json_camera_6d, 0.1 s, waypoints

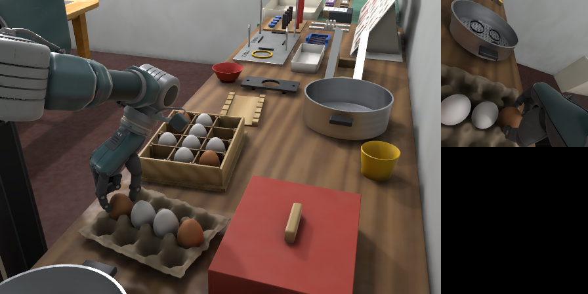R -188 101 847, 1 87 49, -76 33 -57, 20, tips 15 24 124, 15 73 125, 7 44 71, -10 40 64, -21 39 57. Base. Camera 566, 0 -86 -50
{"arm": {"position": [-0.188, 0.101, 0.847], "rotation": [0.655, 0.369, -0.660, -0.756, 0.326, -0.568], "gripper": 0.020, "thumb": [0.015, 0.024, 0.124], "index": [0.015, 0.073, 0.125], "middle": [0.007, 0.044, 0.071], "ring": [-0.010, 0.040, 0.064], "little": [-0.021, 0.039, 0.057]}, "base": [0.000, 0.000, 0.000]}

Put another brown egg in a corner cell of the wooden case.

{"arm": {"position": [-0.188, 0.066, 0.827], "rotation": [0.652, 0.372, -0.661, -0.758, 0.328, -0.564], "gripper": 0.005, "thumb": [0.017, 0.046, 0.117], "index": [0.018, 0.051, 0.119], "middle": [0.007, 0.044, 0.066], "ring": [-0.010, 0.040, 0.059], "little": [-0.021, 0.039, 0.054]}, "base": [0.000, 0.000, 0.000]}
